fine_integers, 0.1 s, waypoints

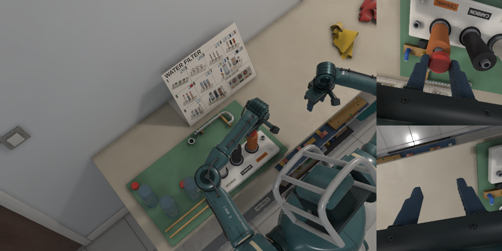R 361 -360 1062, 0 0 -100, 0 100 0, 54. L 451 -107 1031, 12 0 -99, 0 100 0, 33. Base. Camera -39 374 2393, 44 -20 -88, -62 -78 -13
36092,-35991,106248,-28,31376,-33,5427,45128,-10729,103143,3,30210,-29,3253,0,0,0

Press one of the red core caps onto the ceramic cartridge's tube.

36066,-35905,106249,41,31317,12,5427,45089,-10818,103169,18,30213,-79,0,43,-36,5
